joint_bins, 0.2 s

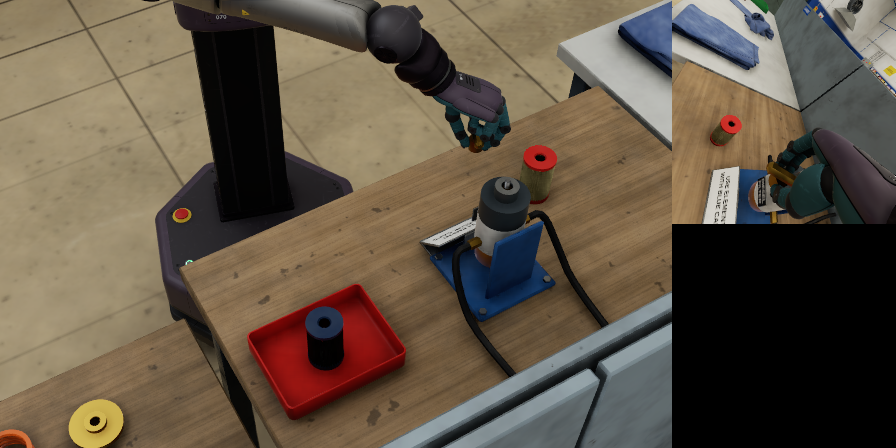R joints 23 70 80 86 -57 42 -25, 567 298 240, 10 5 -99, 22 97 7, 12, tips 15 33 124, 24 60 126, 6 60 125, -10 43 56, -22 42 51. Torso joints 750. Camera 1494 -103 1238, -63 12 -77, 22 98 -2

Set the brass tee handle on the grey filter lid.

109 137 138 85 142 168 84 0 128 128 128 128 128 128 128 128 128 128 128 128 128 128 128 128
